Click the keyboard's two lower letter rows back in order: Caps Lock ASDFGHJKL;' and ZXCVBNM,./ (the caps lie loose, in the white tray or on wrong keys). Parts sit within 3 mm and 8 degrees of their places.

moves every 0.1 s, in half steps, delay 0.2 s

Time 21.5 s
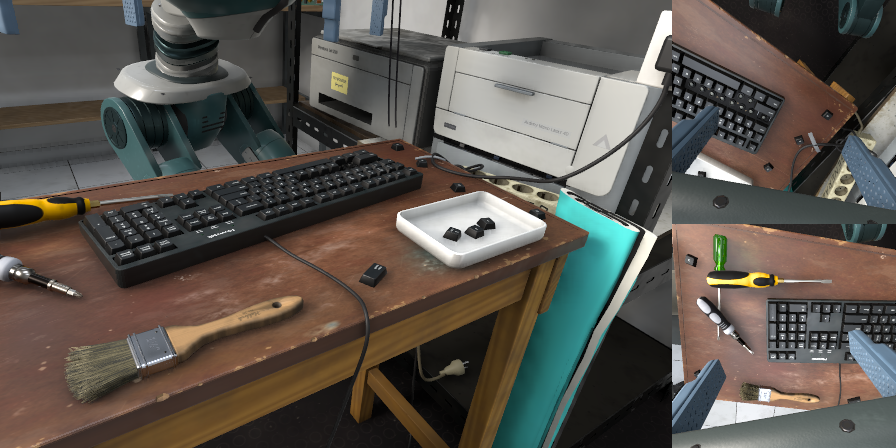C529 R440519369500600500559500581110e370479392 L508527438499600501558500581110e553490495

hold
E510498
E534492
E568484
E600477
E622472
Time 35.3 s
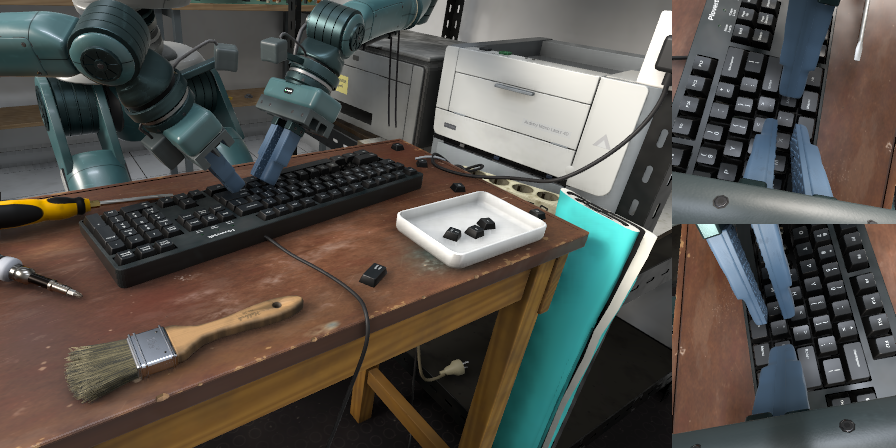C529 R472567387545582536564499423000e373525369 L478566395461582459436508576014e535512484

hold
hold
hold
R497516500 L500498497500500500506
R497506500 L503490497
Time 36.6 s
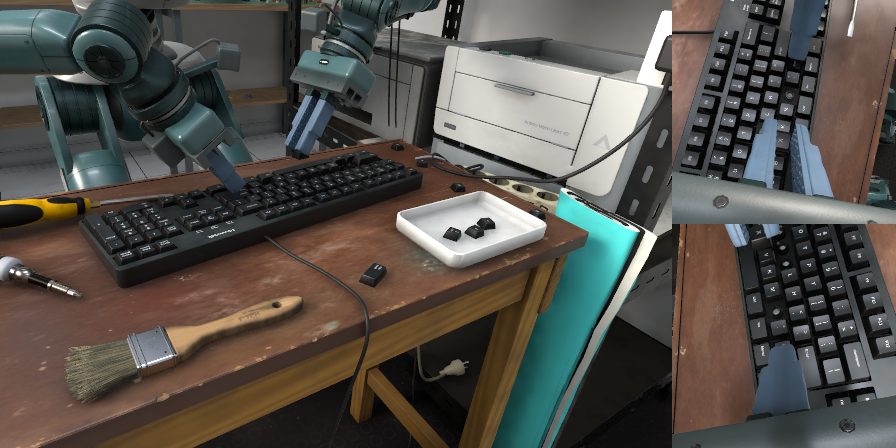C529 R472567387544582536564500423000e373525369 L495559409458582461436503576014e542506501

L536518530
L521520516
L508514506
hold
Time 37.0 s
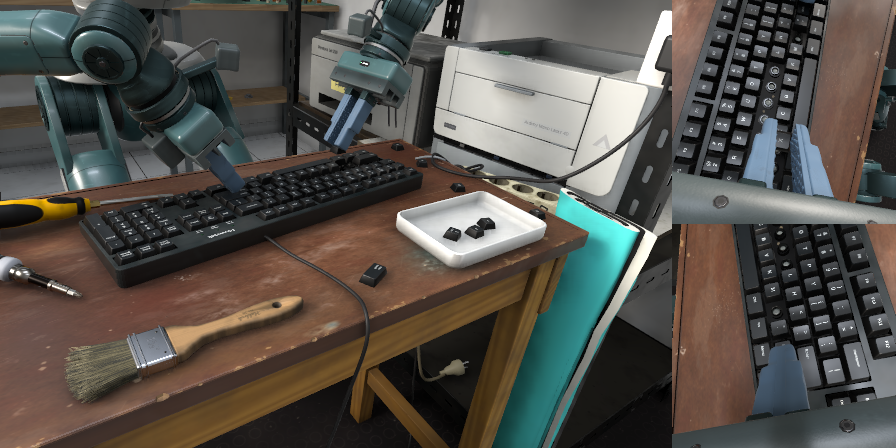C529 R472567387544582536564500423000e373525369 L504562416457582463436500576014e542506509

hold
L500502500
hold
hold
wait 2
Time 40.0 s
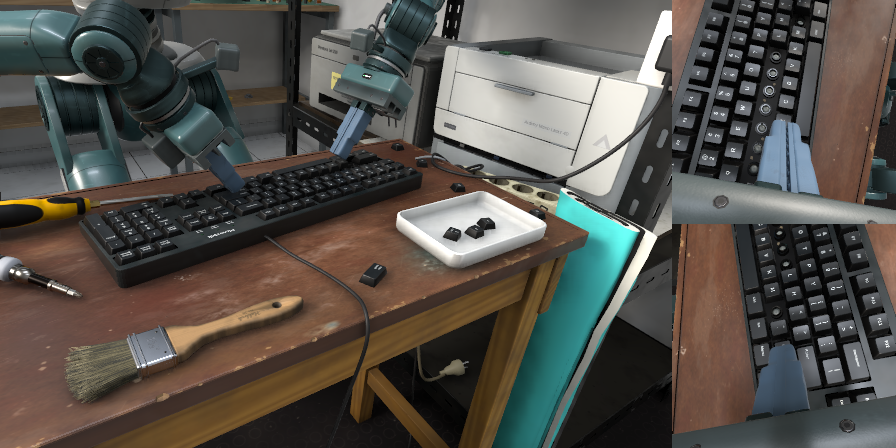C529 R472567387544582536564500423000e373525369 L504566417456582464437500577000e542508509

L500530500
L500544500
R500504500 L501548502503500500500
R502504499
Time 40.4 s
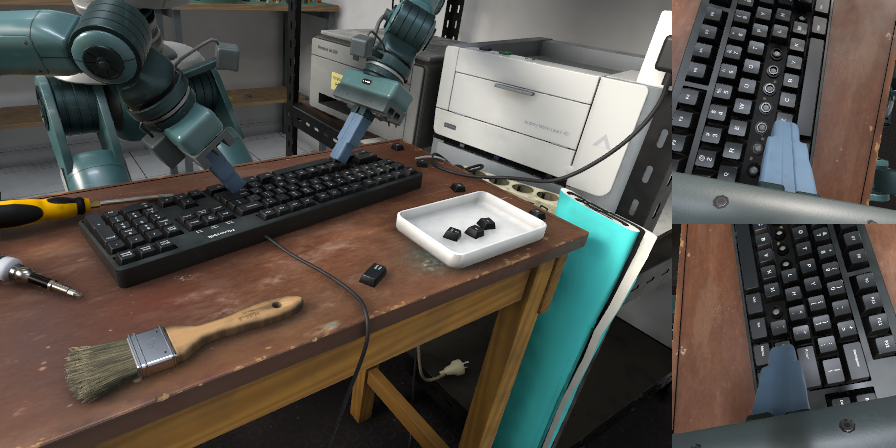C529 R472567387544582536564500423000e373525369 L504568416456582463437501577000e541509509

hold
hold
R502516499 L500530500
R502526499 L500514500e502494493
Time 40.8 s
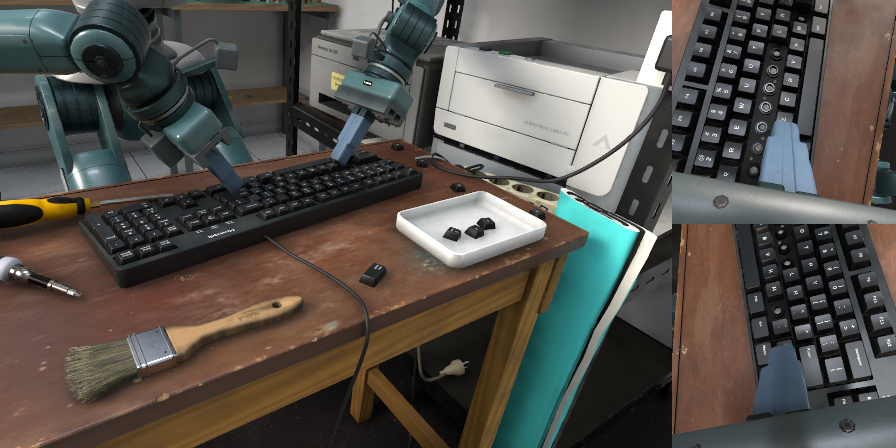C529 R472567388544582536564499423000e373525369 L504568416455581462437501577000e541509509

R500528497 L500500500
L497486497
L490476488
L481474474500500500522
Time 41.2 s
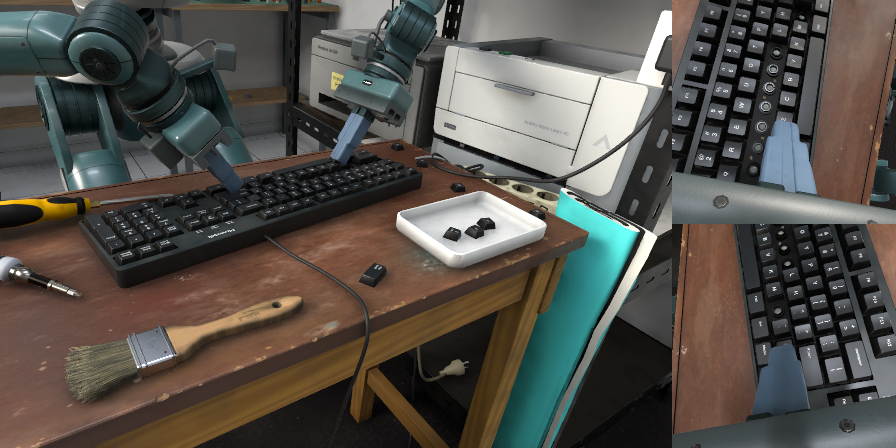C529 R472567388545582537564499423000e372525370 L503566417456582464437500577000e542507509

L464482455
L451488439500498500500
L443494430
L445496429500498500500
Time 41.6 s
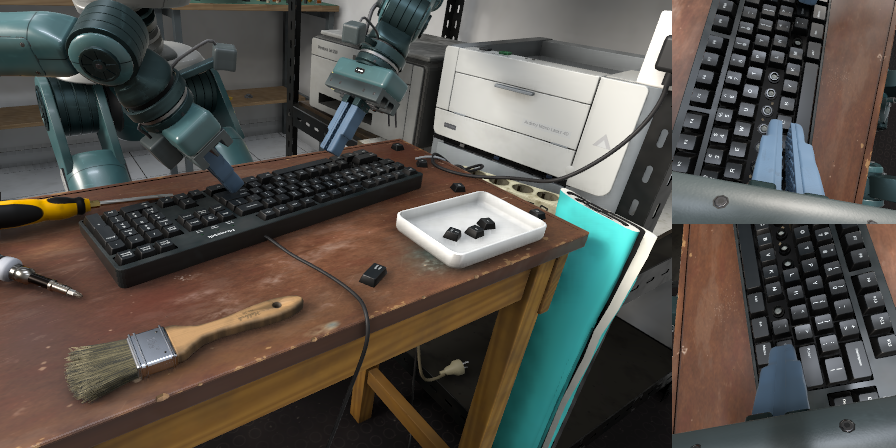C529 R472567388545582537564500423000e373525370 L496562408456582464436500577019e541508499

L450500438
L460504450500498500500
L475510464
L483514477
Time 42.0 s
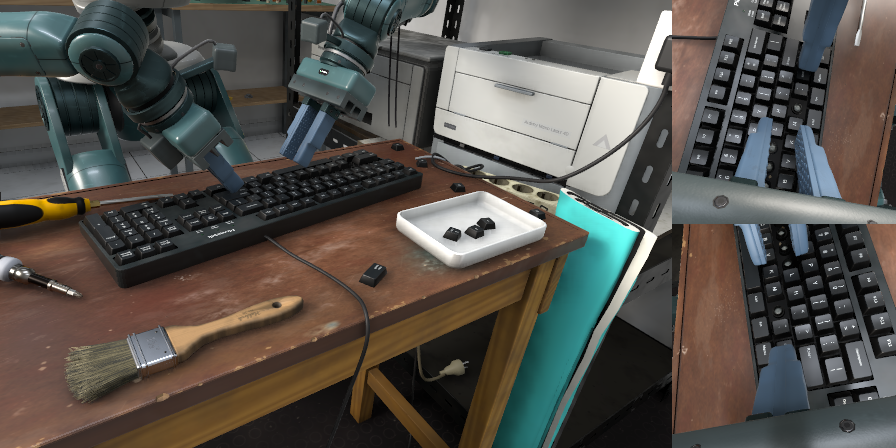C529 R472567388545581537564500423000e373525370 L485562395457582463435500576022e537509485

L494512490
hold
hold
hold
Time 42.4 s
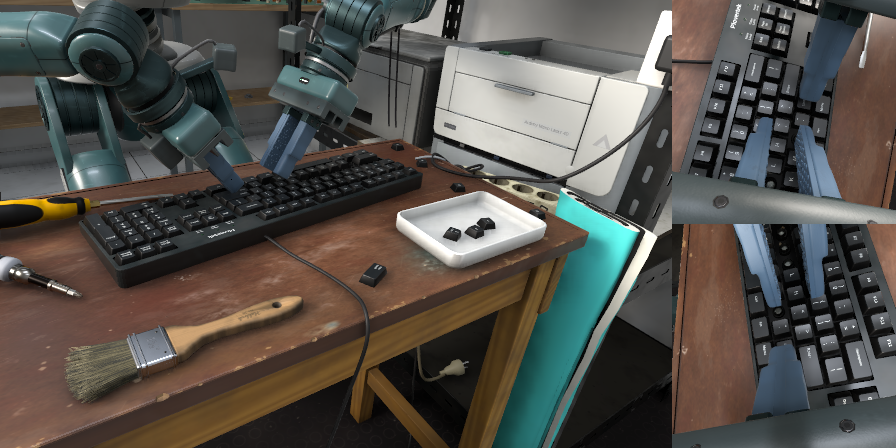C529 R472567388545581537564500423000e373525370 L483563392457582463435500576022e535511481

hold
hold
L503504497
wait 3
L500514497
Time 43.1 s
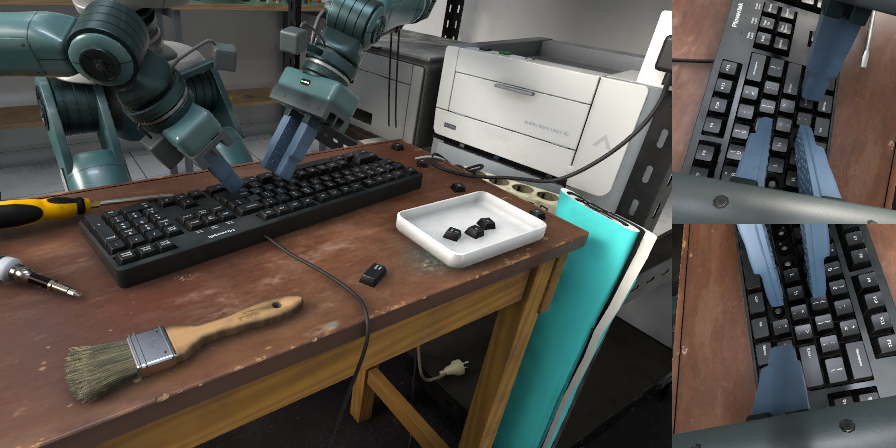C529 R472567388545581537564500423000e373525370 L483563392457582463435500576022e535511482

L499524498
L500524500
L502518499
L502512499
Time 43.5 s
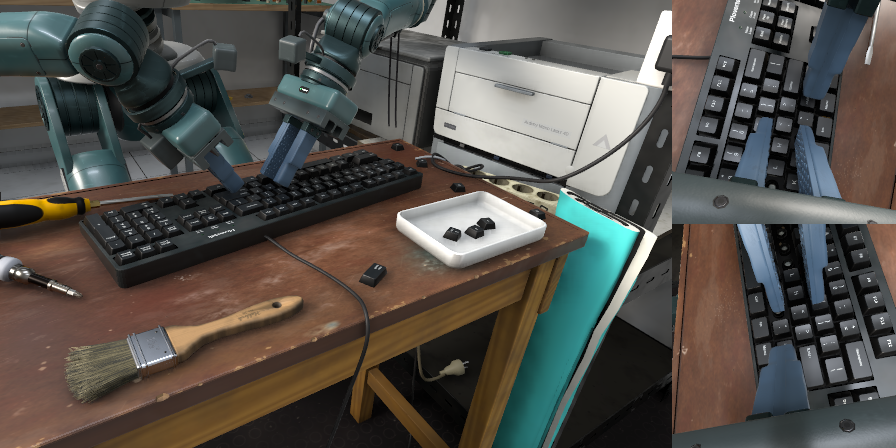C529 R472567388545581537564500423000e373525370 L483567392457582463435500576022e534512482

hold
hold
L502506499503500500497
hold
L502506499500500500500
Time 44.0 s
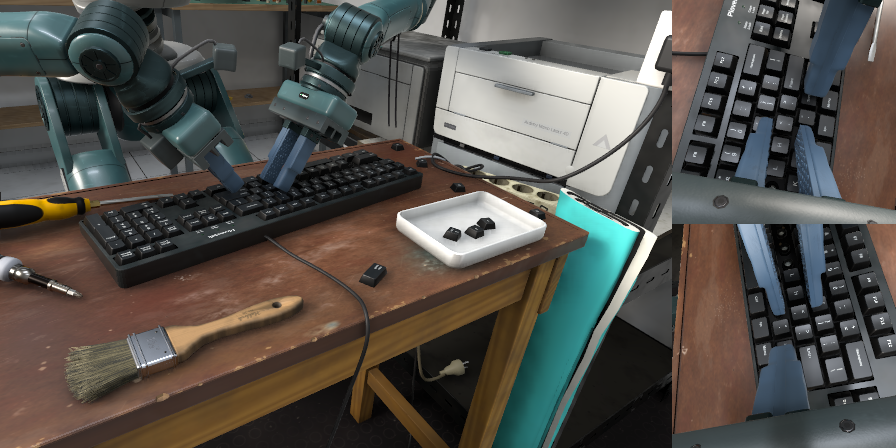C529 R472567388545581537564500423000e373525370 L483568392457582463435500576022e534513482

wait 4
L500504500
L500502500
hold
hold
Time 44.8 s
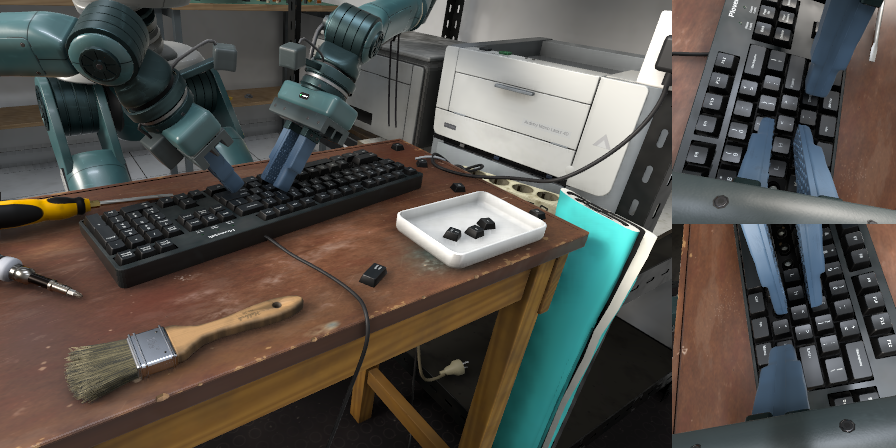C529 R472567388545581537564500423000e373525370 L483568392457582463435501576020e534513482

L500504500501500502496
hold
L502502499
L502504499503500500496
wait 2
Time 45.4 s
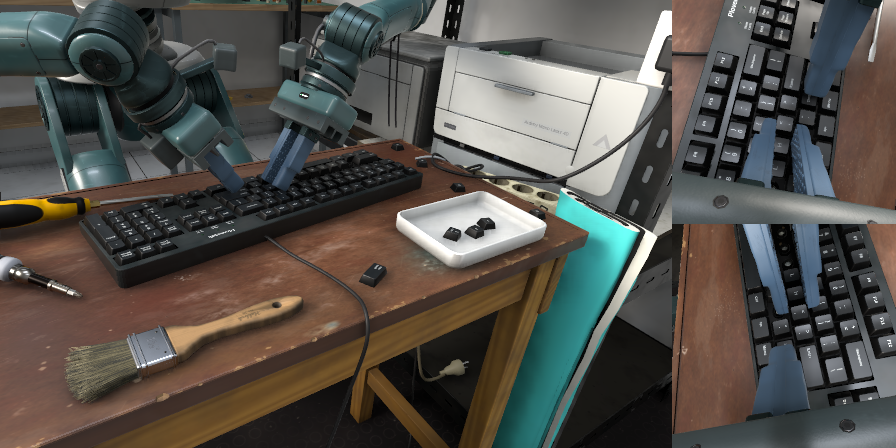C529 R472567388545581537564500423000e373525370 L483568392457582463435500576016e534513482

L502504499500500500506
hold
hold
L502500499497500497490
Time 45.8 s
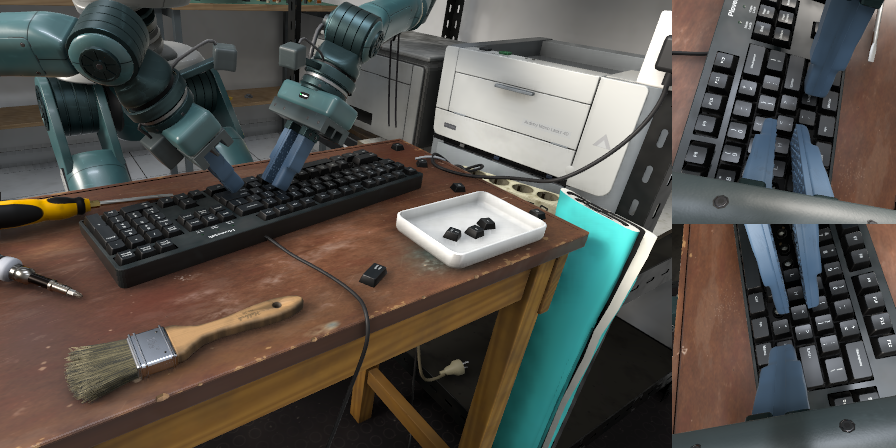C529 R472567388545581537564500423000e373525370 L483568392457582463435500576015e534513482

L500498500495500494500
L500496500492500494500
L500496500492500494500
L502494499493500495500e505490503
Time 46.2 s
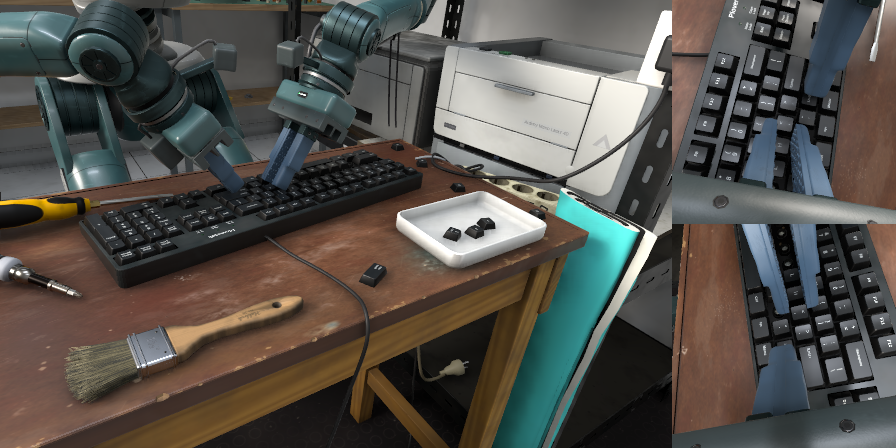C529 R472567388545581537564500423000e373525370 L483567392460582460435505576015e535512482

L502494499495502497500
hold
L502494499499500498500
hold
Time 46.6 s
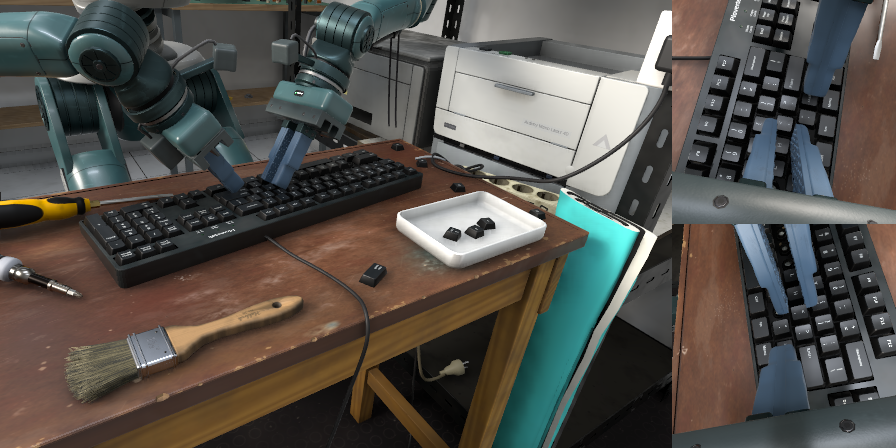C529 R472567388545581537564500423000e373525370 L483567392462582457435509576015e535512483

hold
hold
L502492499496502498500
hold
L502492499497500497500
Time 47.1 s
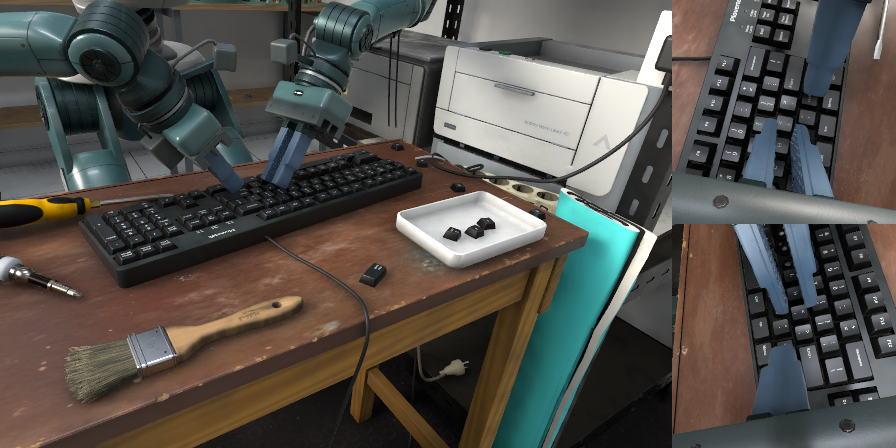C529 R472567388545581537564500423000e373525370 L483567392463582457435510575015e535511483

hold
hold
R502528496 L500492500
L498492501
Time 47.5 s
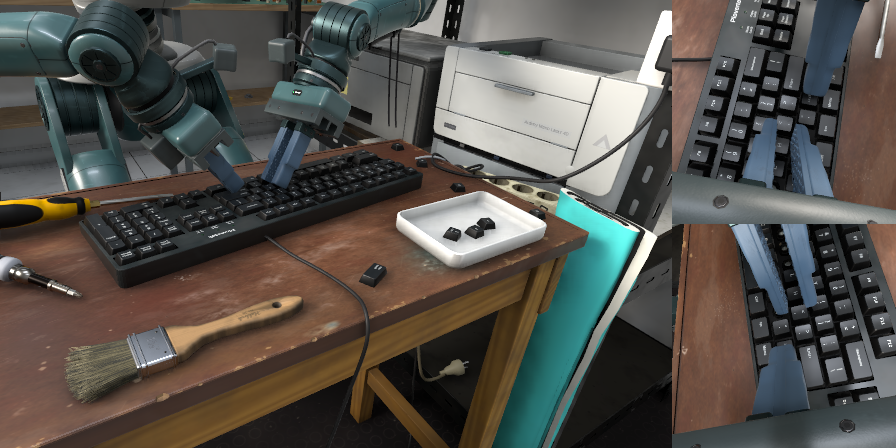C529 R472567388545581537564500423000e373525370 L483567392464582456435512575015e535511483

L497492503
L497500503
hold
hold
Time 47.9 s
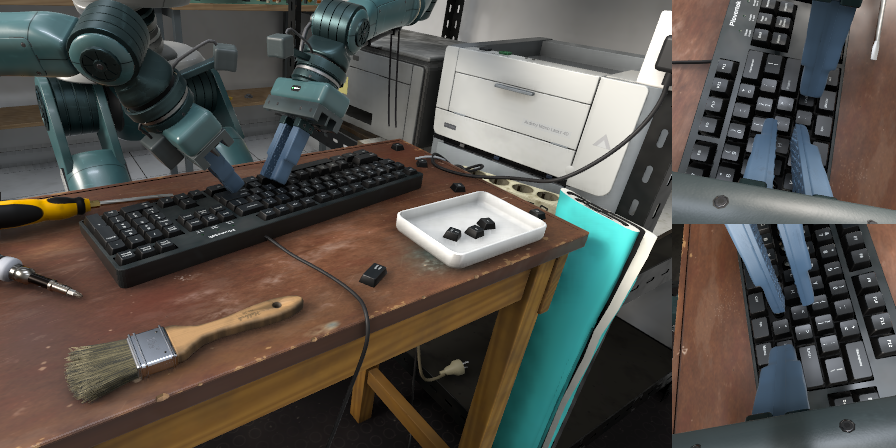C529 R472567388544581537564500423000e373525370 L482566393464582456435512575014e536511484

R502516496 L502502496501500502506
R502506496 L503500495
R502504496 L505494496
L503488500
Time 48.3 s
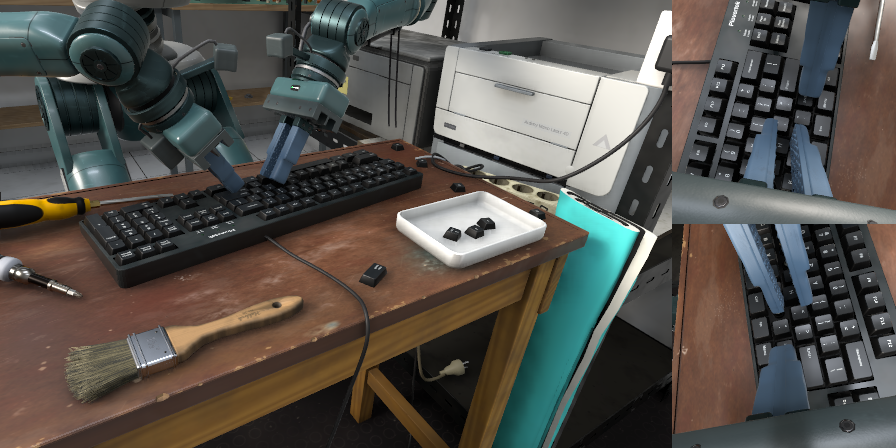C529 R472567388544582537564500423000e373525369 L483566392464582455435512575014e536511483

L511482509501500502497
L516482513503500503500
L512490508
L503498500501500502497
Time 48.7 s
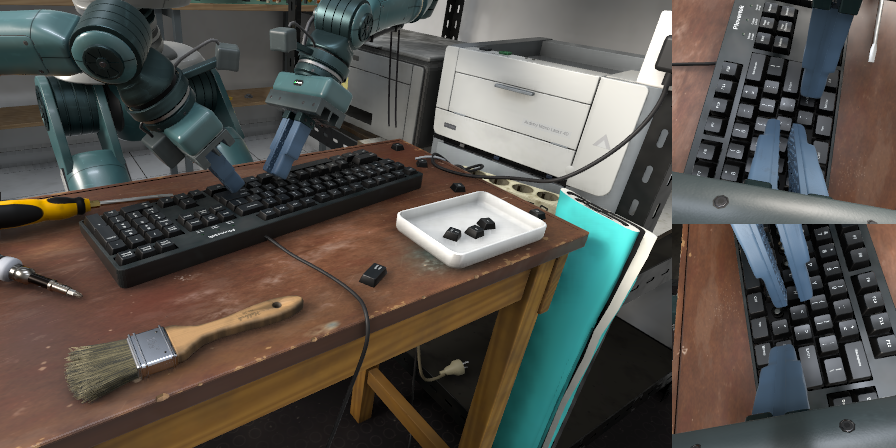C529 R472567388544582537564500423000e373525369 L484563394463582456435511575004e537509485

hold
hold
R500500500500500500500 L500500500
hold
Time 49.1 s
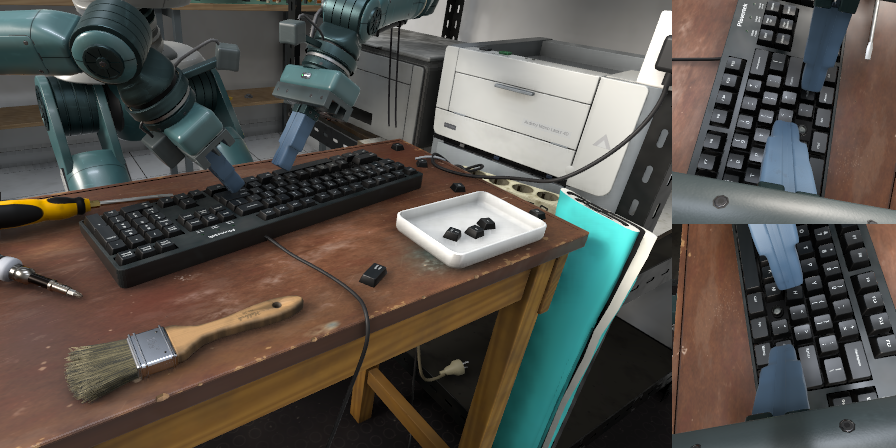C529 R472567388543582537564500423000e373525369 L485562394462582457435510575000e537509486

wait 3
R500494500 L495502494507500505522
R500486500 L491504489511500509500
R502482499 L488508489511500509500
R500484500 L492512494508500506500
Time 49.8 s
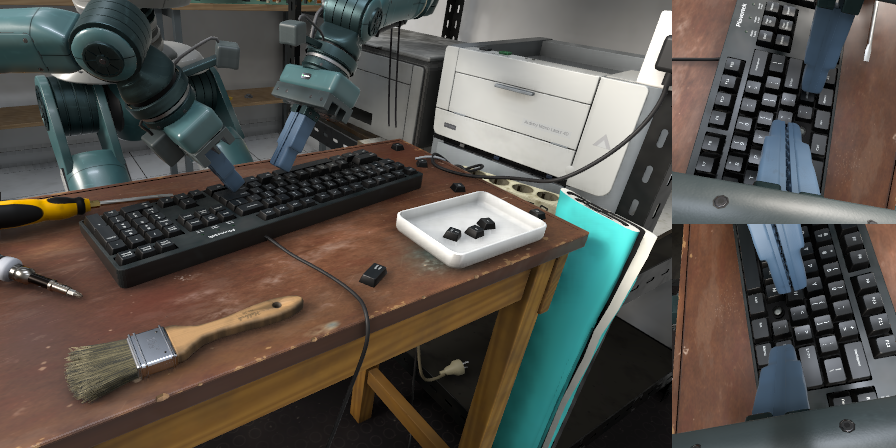C529 R472566388544582537564500423000e373524369 L484562393459582460435504576010e536509483

R500498500498500501500 L496508495
R500514500 L499504498
R500522500
R500524500
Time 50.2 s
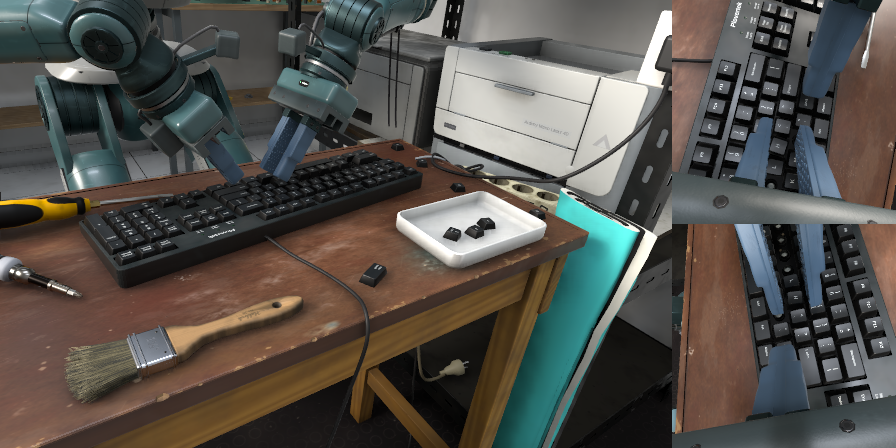C529 R472566387543583536564500423000e374524369 L483564392457583463435500576022e535510481

R500526500
R500528500
R500530500
hold
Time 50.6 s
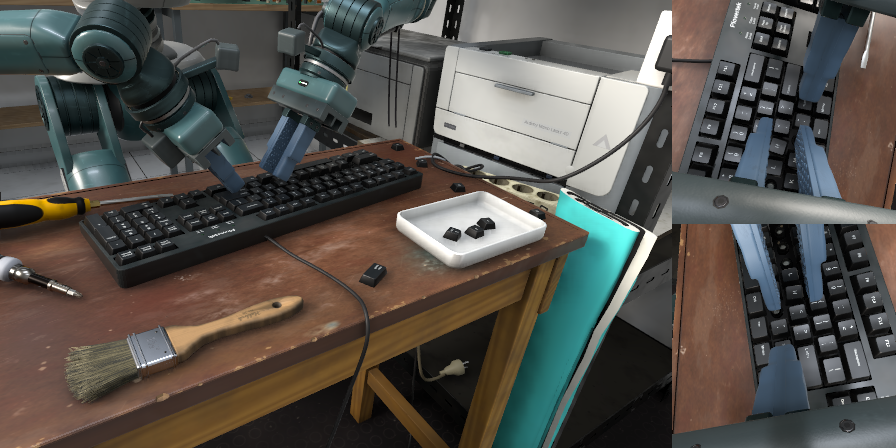C529 R472567387544582536564499423000e373525369 L482564392457583463435500576022e535510481

hold
hold
L503510500500510500500
R500530500 L503520500500518500500
L502522499501514502500
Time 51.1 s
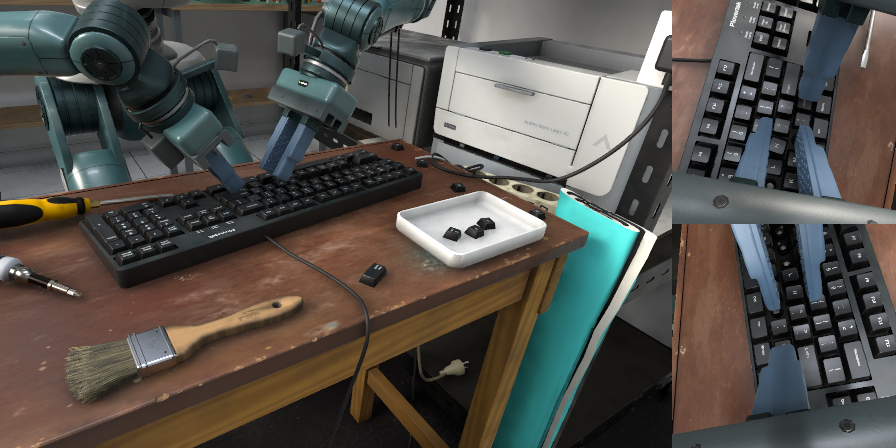C529 R472567387544582536564499423000e373525369 L483565393456583464437500578022e535510481

L502518499
L502510499500500500500
L502506499
hold
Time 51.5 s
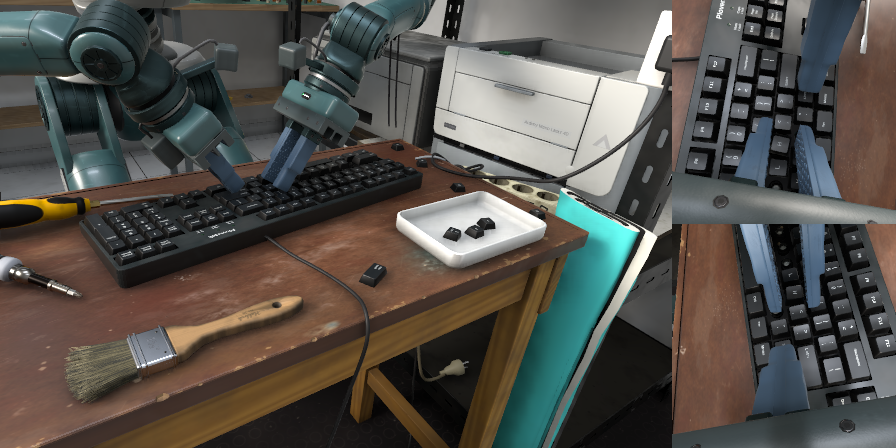C529 R472567387544582536564499423000e373525369 L483568393454582467442500581022e534512480

L502506499501500502497
hold
hold
L500506500502500499500
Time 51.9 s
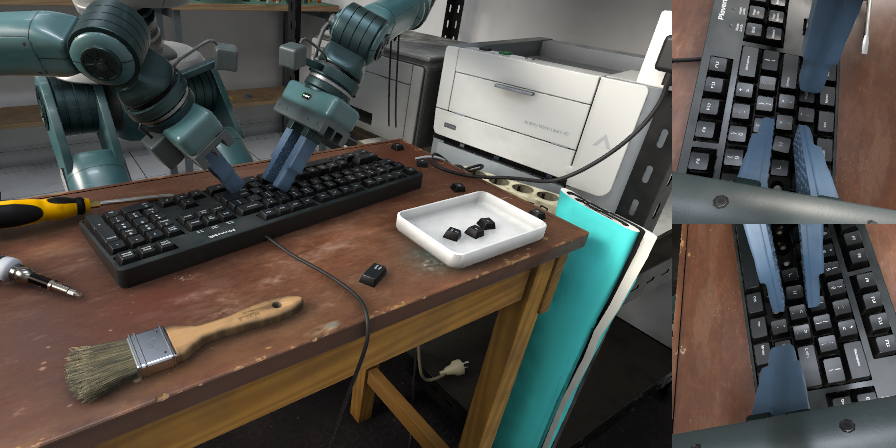C529 R472567387544582537564499423000e373525369 L483568392454582466442500581020e534512481

hold
hold
L500504500
L500502500
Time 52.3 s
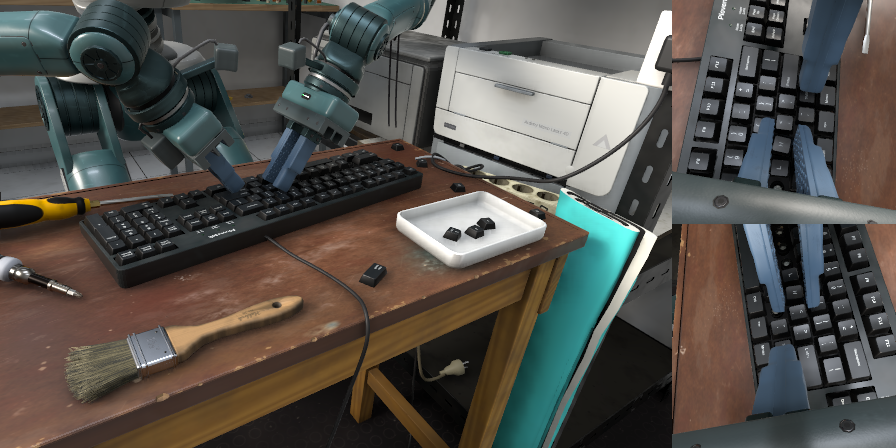C529 R472567387544582537564499423000e373525369 L483568392455582466442501581019e534512480

hold
L500502500
L500502500501500502496
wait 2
L502502499500500500496
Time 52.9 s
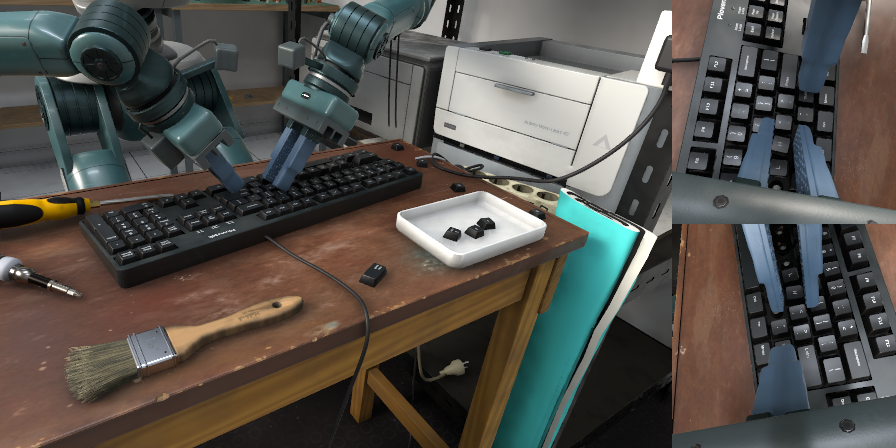C529 R472567387544582537564499423000e373525369 L483567393454582467442500581016e534512481

hold
hold
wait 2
L500500497499500498490
L500498497496500495500
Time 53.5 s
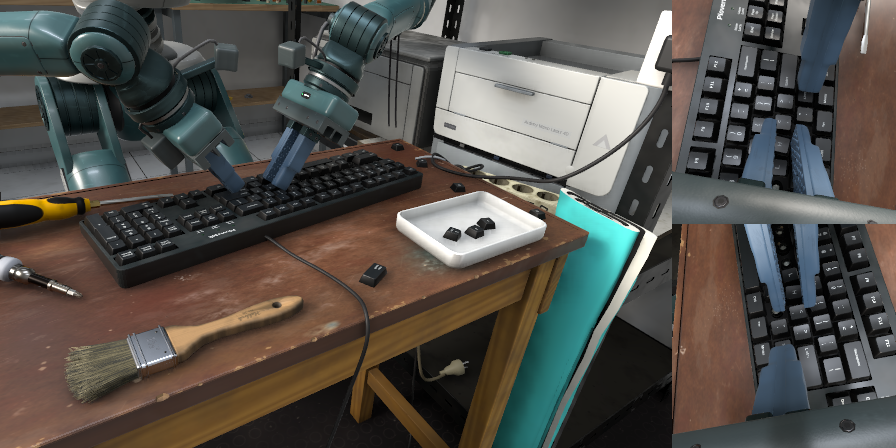C529 R472567387544582537564499423000e373525369 L483567393454582466442501581015e534512481

L502496499492500494500
L500496500492500494500
L502498499493500495500
L502500499496500495500
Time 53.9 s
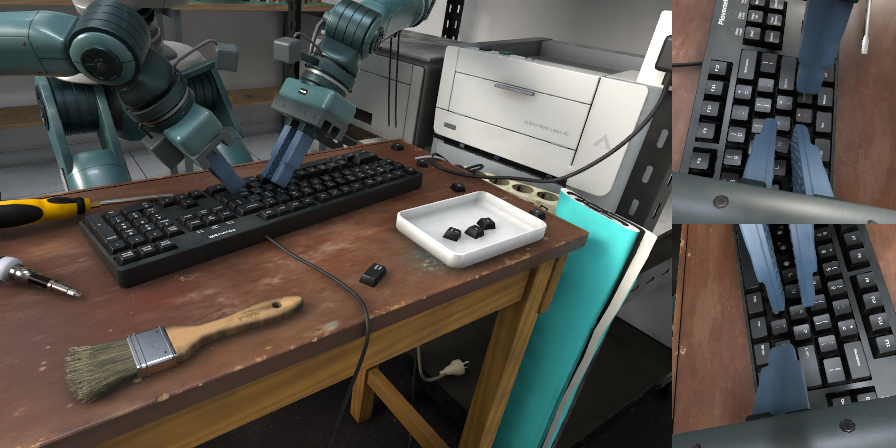C529 R472567387544582536564499423000e373525369 L482566393458583462442508581015e535511482

hold
hold
hold
R500518500 L502496499500500500506
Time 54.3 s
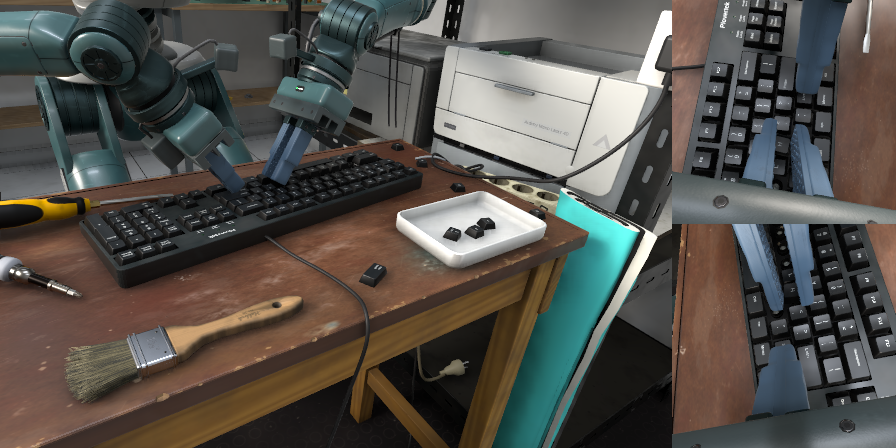C529 R472567387544582537564499423000e373525369 L483566393460583461442510581015e535511482

R500508500 L504490499
R498506501 L514482507501498502500
L523476517504496505500
L537480531506492508500
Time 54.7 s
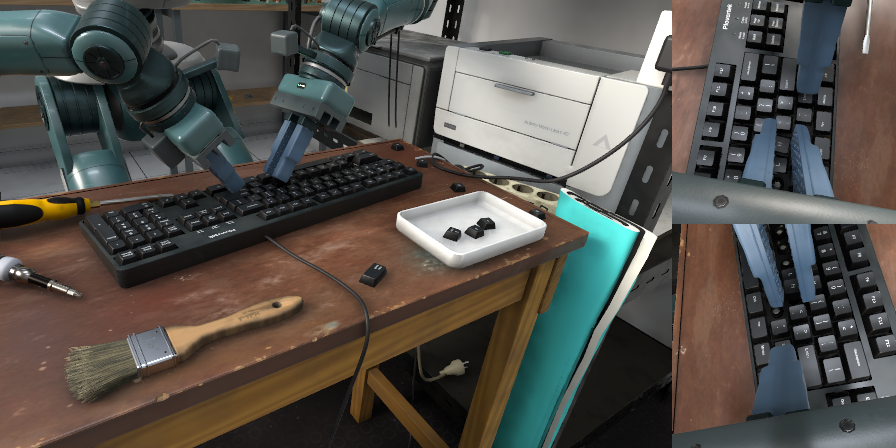C529 R472567387544582536564500423000e373525369 L485563394460583461441509580015e536510483

L548490538511488509500
L541506533509490508500
L525516521505496506500
L512514511
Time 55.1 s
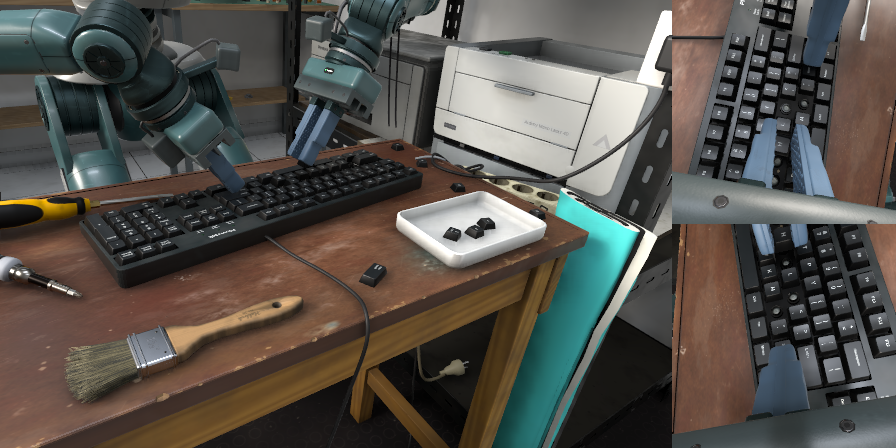C529 R472567387544583536564500423000e373525369 L492561400458583463436501576015e539508492

hold
hold
hold
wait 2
L499500498
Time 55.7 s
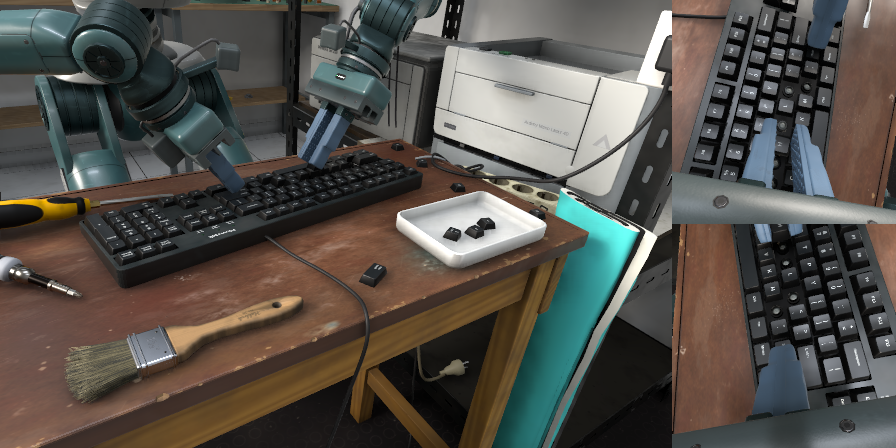C529 R472567387544582536564500423000e373525369 L494563402457582463435500576015e539509493

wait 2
L500500500
hold
L500500500500498500500
L500506500500494500500
L500512500500492500500
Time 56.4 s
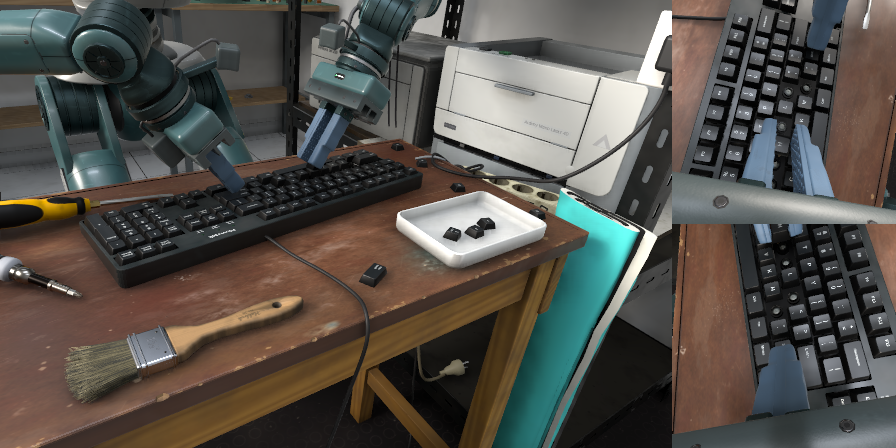C529 R472567387544582536564500423000e373525369 L494563402457582463434500575015e539509493

L500516500
L500516500500498500500
L500514500
L500510500500500500510
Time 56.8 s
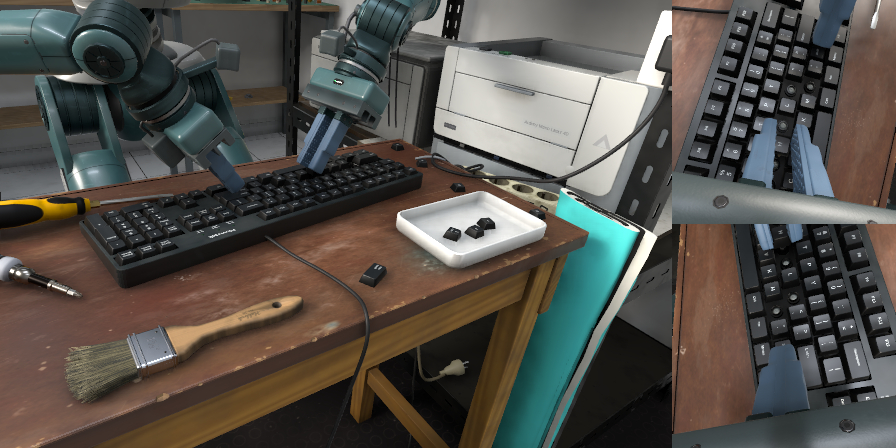C529 R472567387544582536564500423000e373525369 L494566402458582461432500573015e539510494

L500506500500500500504
L502502499
L503498500
L501494502
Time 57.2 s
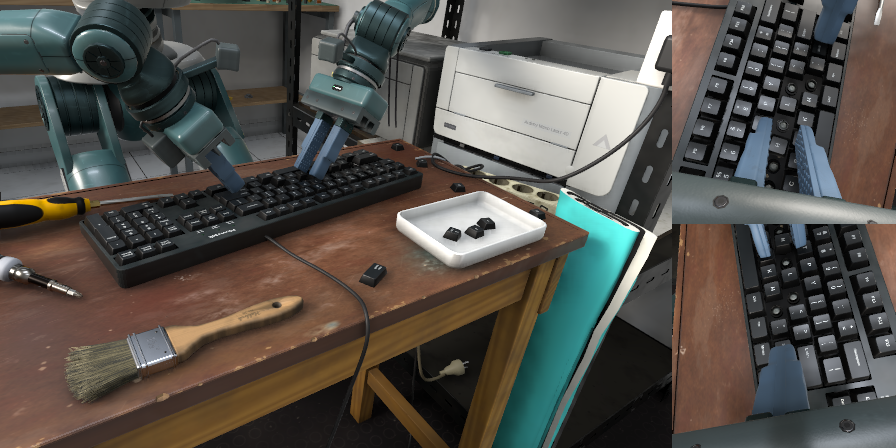C529 R472567387544582536564500423000e373525369 L493567402458582461432500573019e539510494

L500490500
L500488500
hold
hold
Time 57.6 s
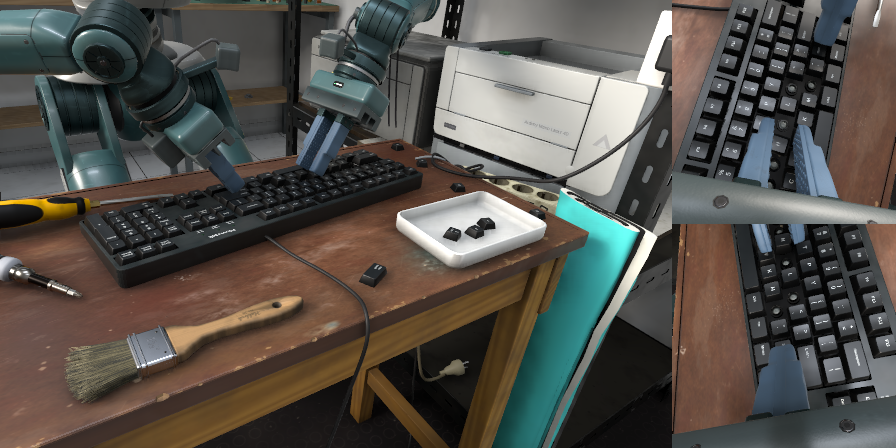C529 R472567387544582536564500423000e373525369 L494565402458582461432500573019e539510494

hold
L500502500500504500481
L503502503500508500500
L503504503
L503506500
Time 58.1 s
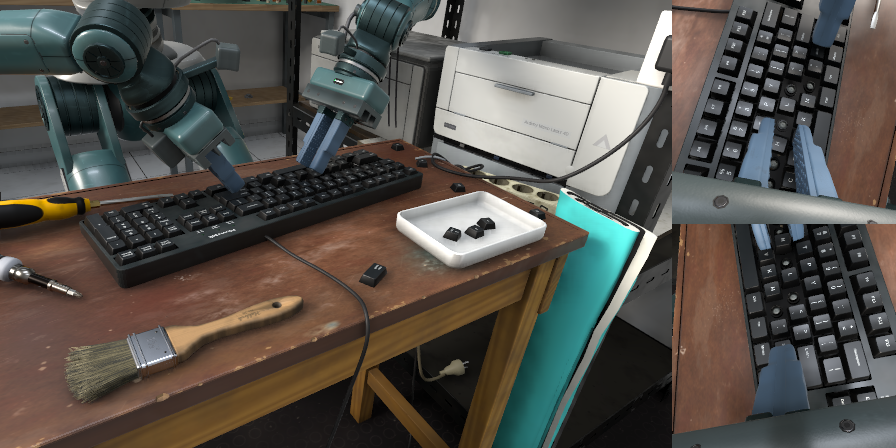C529 R472567387544582536564500423000e373525369 L494565402457582463434500575006e539510494

L502510499
L500512500
L500508500500492500500
L500510500500486500500
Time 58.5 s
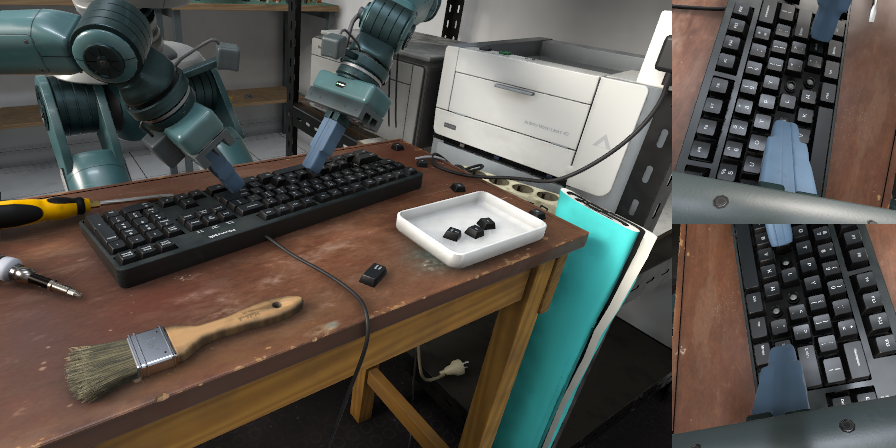C529 R472567387544582536564500423000e373525369 L494566402457582463435500576000e539510494

L500526500500490500500
L500544500502496499500
L501548502
hold
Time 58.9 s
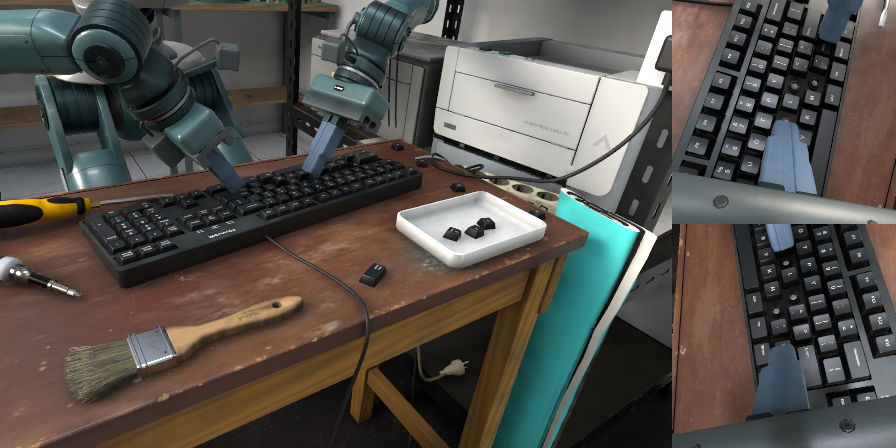C529 R472567388544583536564499423000e373525369 L494567402459582459430501571000e539511495

hold
R503518497 L500530500e498502491
R502528496 L500514500
L500498500
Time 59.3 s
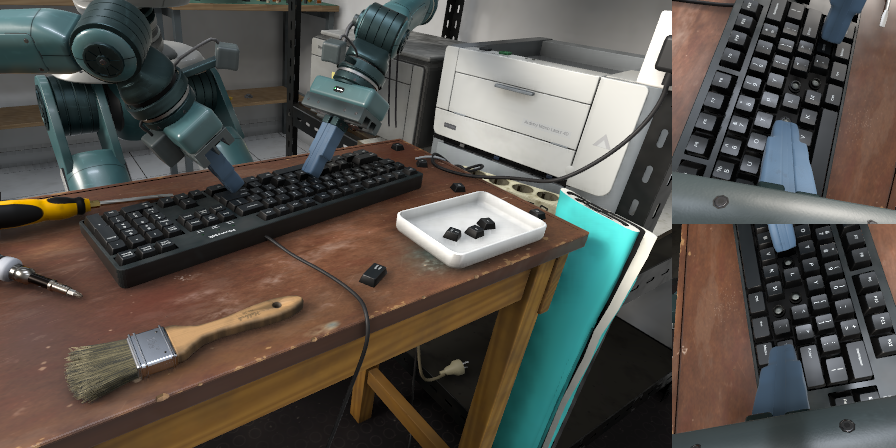C529 R472567388544582536564499423000e373525369 L494567402460581459429501571000e539511495

R500528497 L499486498503500500522
L492474491500502500500
L483474483500504500500
L472482474500508500500
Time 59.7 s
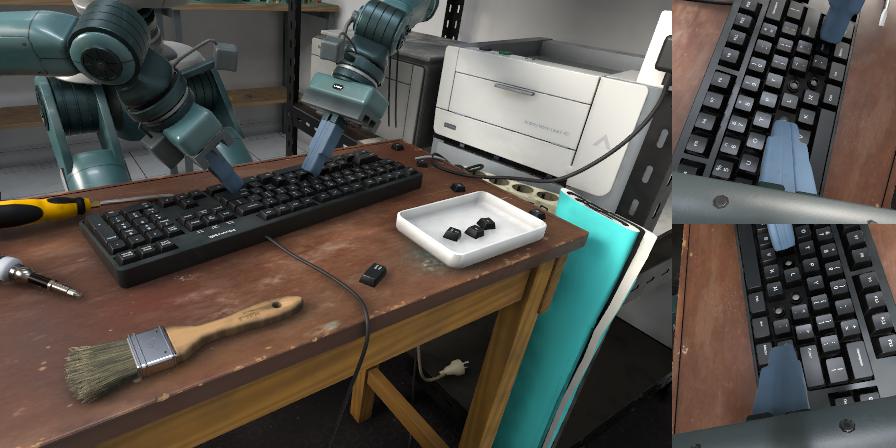C529 R472567388544582537564500423000e373525369 L494565402460582460429500571006e539509494

L468494469500510500500
L474506472500508500500
L484512482500506500500
L494512492
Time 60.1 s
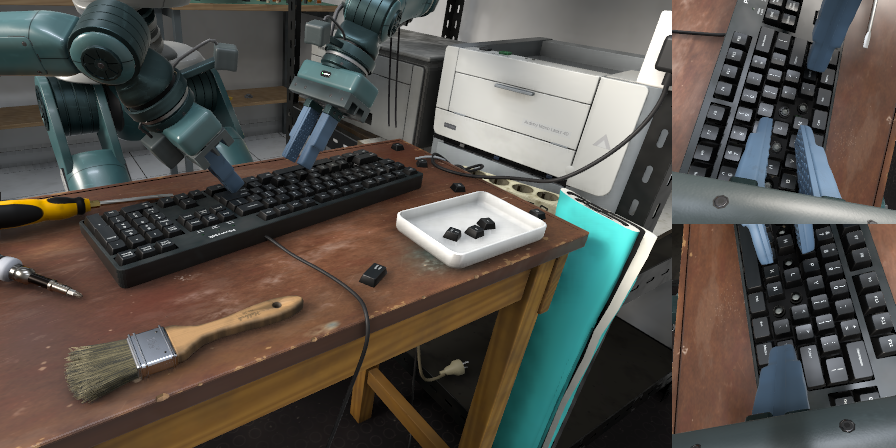C529 R472567388544582537564500423000e373525370 L488562397458582462434501575022e537509486

hold
hold
hold
hold
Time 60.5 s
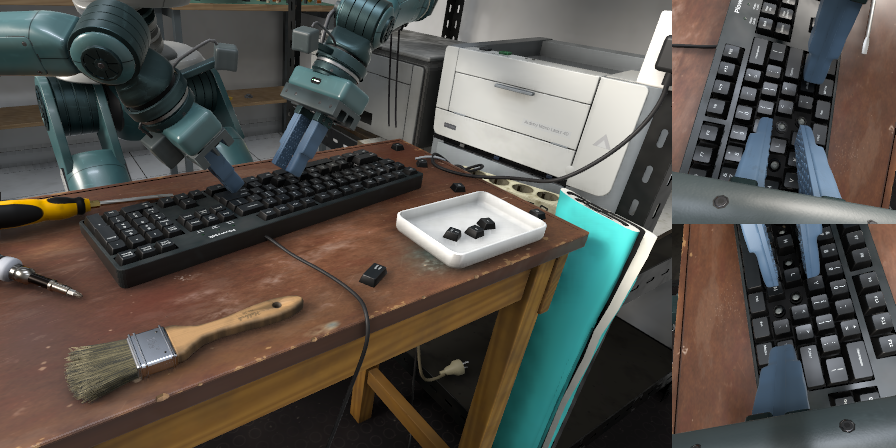C529 R472567388544582537564500423000e373525370 L486563395457582463435501576022e537510485

hold
L503502497
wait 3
L502514499
L502524499
L502526499
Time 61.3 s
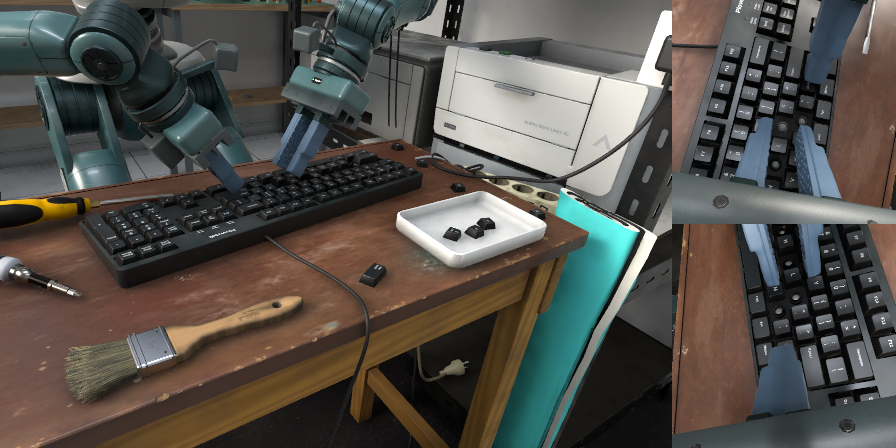C529 R472567388544582537564500423000e373525370 L486564395457582463435501576022e537510485

L500520497
hold
L502508499503498500497
hold
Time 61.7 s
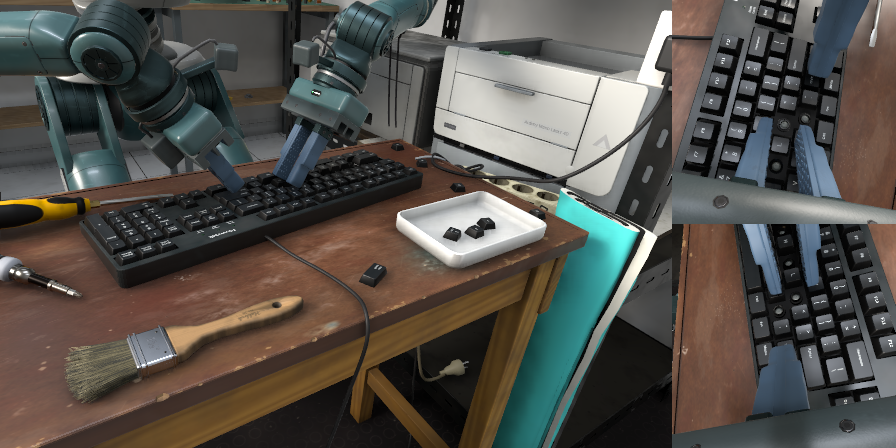C529 R472567388544582537564500423000e373525370 L486567395457582463435501576022e536512485

hold
L502508499500500500500
hold
hold
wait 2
